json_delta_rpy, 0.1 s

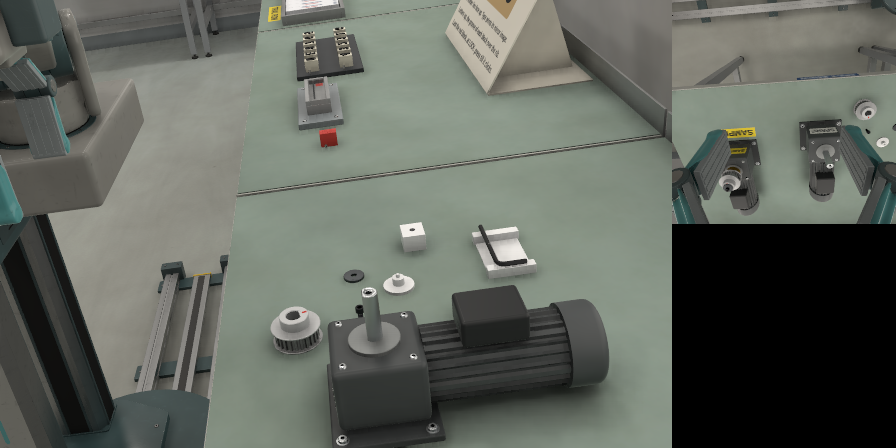R 309 -693 310, 0 0 -100, 2 100 0, 89. Camera 520 -1158 503, -3 88 -48, 99 -4 -13

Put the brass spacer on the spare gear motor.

{"arm": {"position": {"x": 19.8, "y": 12.0, "z": -2.2}, "rotation": {"roll": 0.0, "pitch": 0.0, "yaw": -1.0}, "grip": 0.88}}
